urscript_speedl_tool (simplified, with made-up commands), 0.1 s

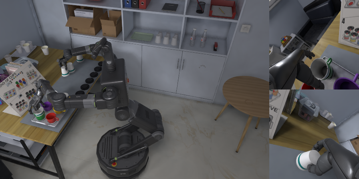R -707 1232 1718, 0 100 0, -80 0 60, 45, tips 15 16 124, 23 75 125, 6 75 125, -9 40 60, -21 39 54. L -774 1223 1165, 0 100 0, 67 0 74, 93, tips 15 7 124, 24 -101 125, 6 -101 125, -10 -41 66, -21 -39 60. Base. Camera 2094, -1 66 75, 100 1 0

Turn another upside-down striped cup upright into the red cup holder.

right: speedl(in_tool([0.042, -0.042, -0.210, 0.28, 0.05, 0.26]), a=5)
right: rq_move(174)
right: set_thumb([-0.002, -0.030, 0.010])
right: set_index([-0.001, 0.008, 0.010])
right: set_middle([-0.002, 0.009, 0.010])
right: set_ring([0.000, 0.009, -0.005])
right: set_little([-0.004, 0.011, -0.012])
left: speedl(in_tool([0.013, 0.081, -0.124, -0.71, -0.01, -0.26]), a=5)
left: rq_move(9)
left: set_thumb([0.000, 0.000, 0.000])
left: set_index([0.000, 0.000, 0.000])
left: set_middle([0.000, 0.000, 0.000])
left: set_ring([0.000, 0.000, 0.000])
left: set_little([0.000, 0.000, 0.000])
set_base([0.000, 0.000, 0.00])
